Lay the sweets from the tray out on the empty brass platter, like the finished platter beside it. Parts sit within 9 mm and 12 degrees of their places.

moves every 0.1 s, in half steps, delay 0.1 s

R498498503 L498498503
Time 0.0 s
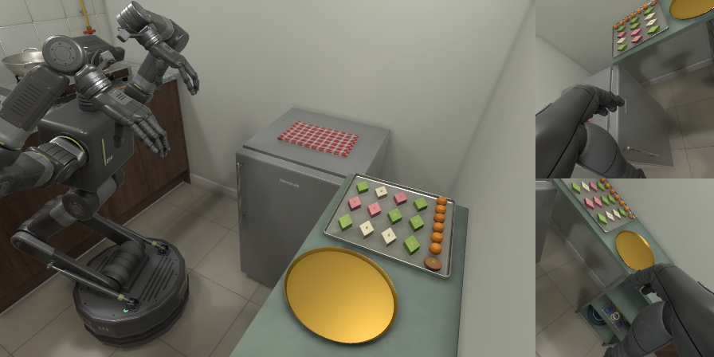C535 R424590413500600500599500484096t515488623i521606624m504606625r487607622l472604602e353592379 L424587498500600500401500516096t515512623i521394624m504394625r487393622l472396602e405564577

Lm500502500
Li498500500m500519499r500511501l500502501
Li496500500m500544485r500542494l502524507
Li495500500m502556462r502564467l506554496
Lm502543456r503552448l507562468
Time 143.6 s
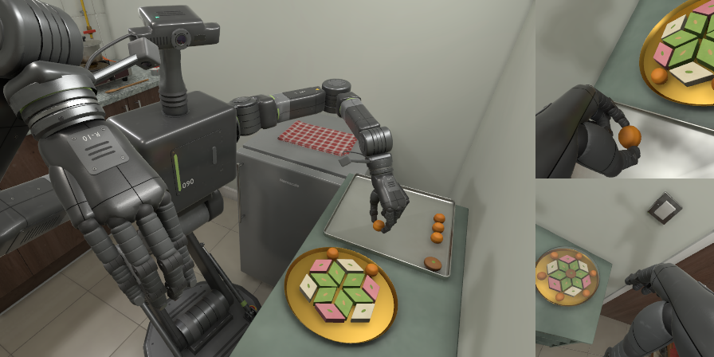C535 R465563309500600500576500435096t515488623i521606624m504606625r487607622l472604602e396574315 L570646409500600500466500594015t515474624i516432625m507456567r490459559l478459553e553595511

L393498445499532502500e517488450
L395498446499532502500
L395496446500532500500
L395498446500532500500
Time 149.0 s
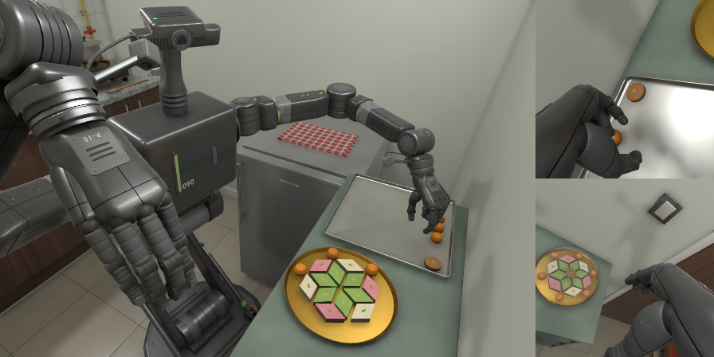C535 R465564309500600500576500435096t515488623i521606624m504606625r487607622l472604602e396574315 L604648415500600500460500592023t515480624i515426625m507457574r491460566l479461559e556596504

L579500532501484498500
L551498523501490498500
L524496511
hold
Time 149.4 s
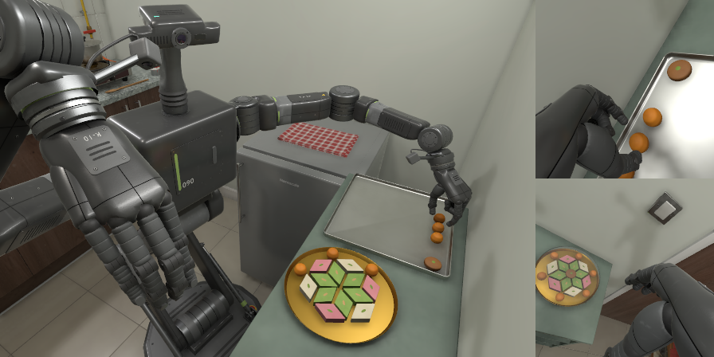C535 R465563309500600500576500435096t515488623i521606624m504606625r487607622l472604602e396573315 L620647421499600500450500587023t515480624i515426625m507457574r491460566l479461559e557596499

hold
hold
hold
L498498499
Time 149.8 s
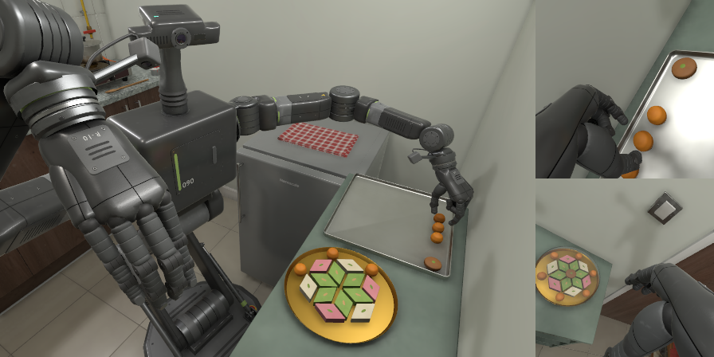C535 R465563309500600500576500435096t515488623i521606624m504606625r487607622l472604602e396573315 L621647422500600500450500586023t515480624i515426625m507457574r491460566l479461559e557596499

L497498498
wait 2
L497496501
hold
L497500501
L497516501
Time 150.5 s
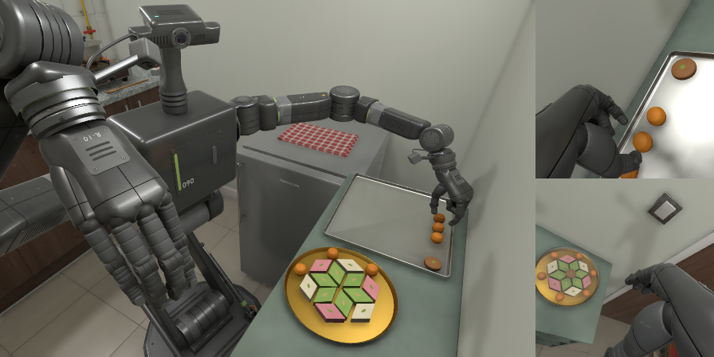C535 R465563309500600500576500435096t515488623i521606624m504606625r487607622l472604602e396573315 L621647421500600500450500586023t515480624i515426625m507457574r491460566l479461559e557596499

L496534502
L496540502
L499534502t500497500i500502500
L499522502t500495500i500504500
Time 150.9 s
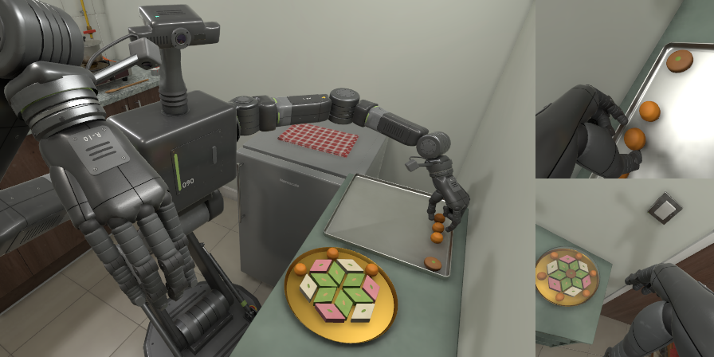C535 R465563309500600500576500435096t515488623i521606624m504606625r487607622l472604602e396573315 L621654421500600500450500586023t515480624i515426625m507457574r491460566l479461559e557599499

L497512501
Lt500496500i500504500
Lt500496500i500504500
hold
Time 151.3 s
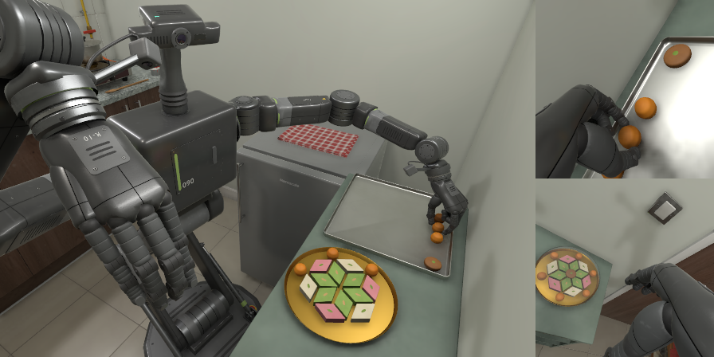C535 R465563309500600500576500435096t515488623i521606624m504606625r487607622l472604602e396573315 L621656421500600500450500586016t515475624i515430625m507457574r491460566l479461559e557600499

Lt500499500i500501500
Lt500496499i500505499m500500498r499500498l500500498
L499488502m500500497r500500497
L499472502t500494499i500506499m500500497l500500497
L495456497500502500500m500500497r500500497
L488448489500506500500i501505499m500500497r500500497l500500498
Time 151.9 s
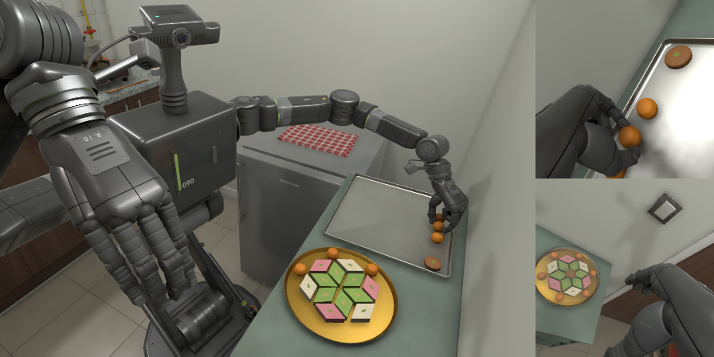C535 R465563309500600500576500435096t515488623i521606624m504606625r487607622l472604602e396573315 L621655421500600500450500586015t515474624i515432625m507457571r490460564l479461557e557599499

L476454474500514500500m500500497l500499498e500480493
L459472455500520500500m500500497r500499498l500499498e506486482
L442486436500524500500e507492476
L430496425500526500500e507498472
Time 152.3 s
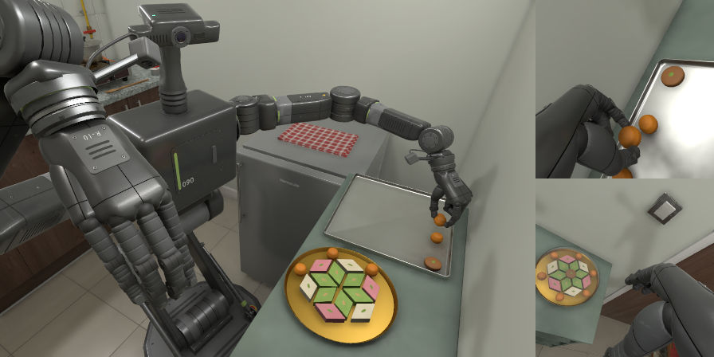C535 R465563309500600500576500435096t515488623i521606624m504606625r487607622l472604602e396573315 L617646416500600500457500590014t515473624i515432625m507456568r490460561l478460555e558596498

L425494418500526500500m500499499r499499499l500500499e506492466
L421498417500526500500
L423498418500524500500
L424498417500524500500
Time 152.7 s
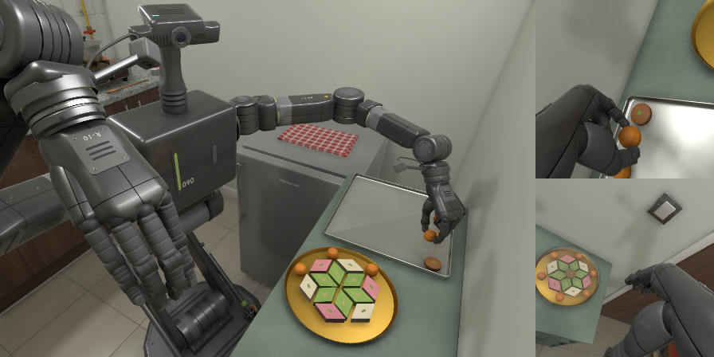C535 R465563309500600500576500435096t515488623i521606624m504606625r487607622l472604602e396573315 L602646400500600500474500597015t515473624i515432625m507456566r490458559l478460554e559595491

L424498417500526500500
L424498417500526500500e504500442
L424498419500526500500e501494438
L424498419500524500500
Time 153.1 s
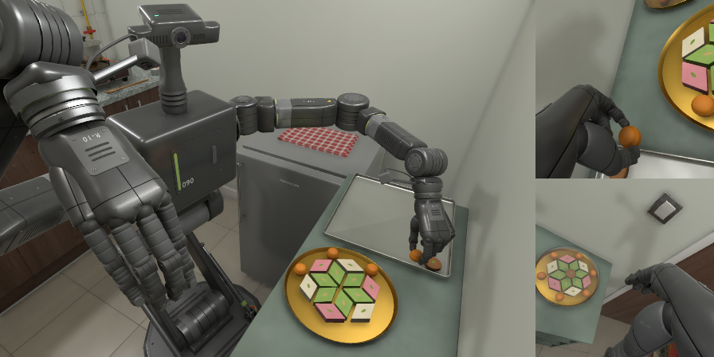C535 R465563309500600500576500435096t515488623i521606624m504606625r487607622l472604602e396573315 L587646383500600500492500600015t515473624i515432625m507456566r490458559l478460553e560596480

L424494417497526501500
L424500419499526502500
L432504426500522500500e489504427
L441512438500518500500e488504437
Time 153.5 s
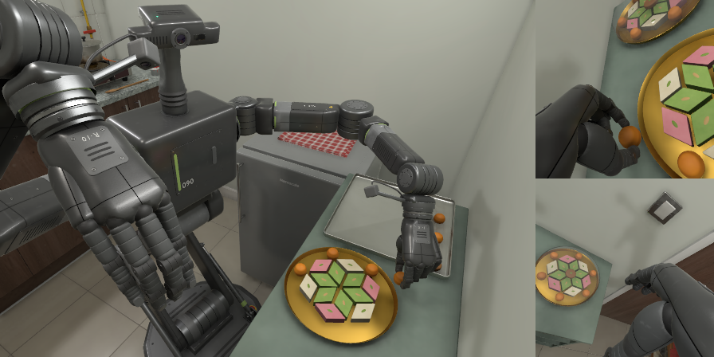C535 R465563309500600500576500435096t515488623i521606624m504606625r487607622l472604602e396573315 L571646366500600500510500599015t515473624i515432625m507456566r490458559l478460553e559596465

L460510458498512499500
L482506483
L497500498498502499500
hold
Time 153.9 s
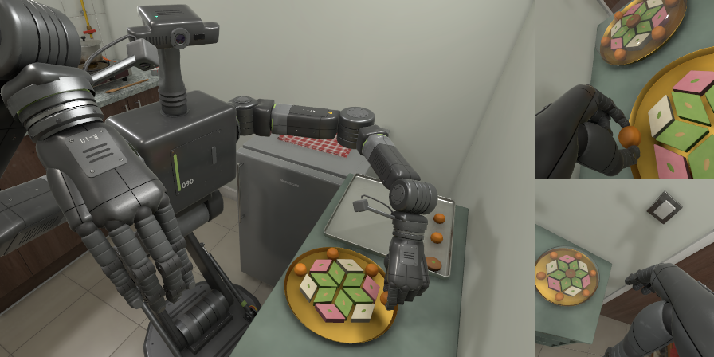C535 R465564308500600500576500435096t515488623i521606624m504606625r487607622l472604602e396573315 L563648356500600500519499598015t515473624i515432625m507456566r490458559l478460553e558597456

hold
hold
hold
L500498504
L501498505
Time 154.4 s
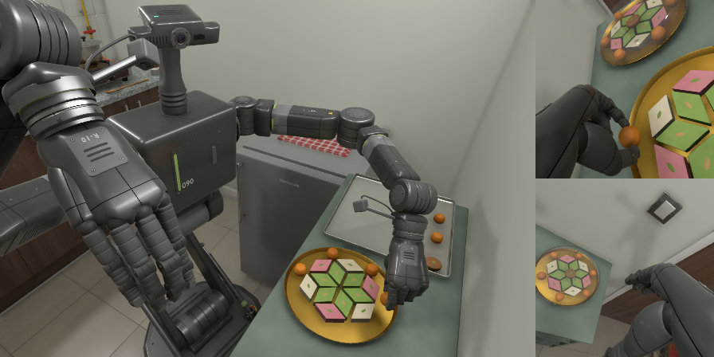C535 R465563309500600500576500435096t515488623i521606624m504606625r487607622l472604602e396573315 L563649356500600500520500598015t515473624i515432625m507456566r490458559l478460553e558597456

hold
hold
hold
L498518503
L498536503499502502500
